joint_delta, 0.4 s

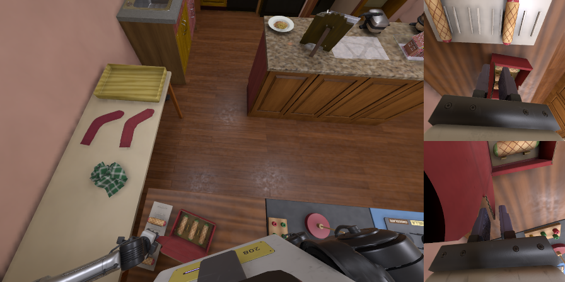R joints -14 12 -96 111 -17 -98 39, -75 48 1032, 3 3 -100, 81 -59 1, 20. L joints 18 69 -98 131 13 -60 -40, 105 296 1032, -1 -3 -100, 81 -59 1, 20. Torso joints 762. Base. Camera 214 -15 1805, 35 -10 -93, -26 -96 0

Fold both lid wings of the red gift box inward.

R502501503485504518503495 L496491499482496509502495 B500500500
